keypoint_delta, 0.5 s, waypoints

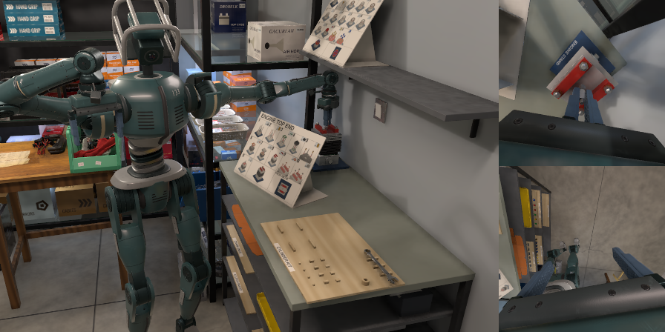R -413 424 1180, 0 100 0, -82 0 -58, 110. L 368 635 1995, 2 100 -2, 70 0 72, 10. Base. Camera 842, 0 40 92, 100 -1 0

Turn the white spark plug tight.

R500500500 L501501500498499473502499528 B501500500
